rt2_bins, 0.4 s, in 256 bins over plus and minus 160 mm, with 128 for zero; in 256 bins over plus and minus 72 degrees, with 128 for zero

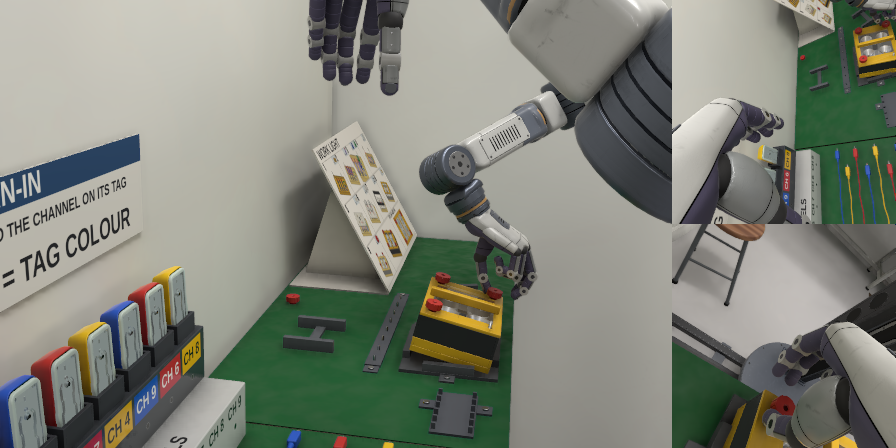R 313 -309 91, 3 -1 -100, -100 1 -3, 31, tips 14 25 124, 24 72 125, 6 71 126, -10 40 66, -22 39 59. L 442 270 478, 0 0 -100, -42 91 0, 96, tips 15 12 123, 21 -106 124, 4 -106 125, -13 -107 122, -28 -104 102. Base. Camera 307 1038 538, 20 -95 -25, -98 -22 2

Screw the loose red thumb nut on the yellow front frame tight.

0 146 134 127 128 131 128 220 129 126 129 128 128 128 128 128 128 128 128 128 128 128 128 128 128 128 128 128 128 0 128 128 128 128 128 128 128 128 128 128 128 128 128 128 128 128 128 128
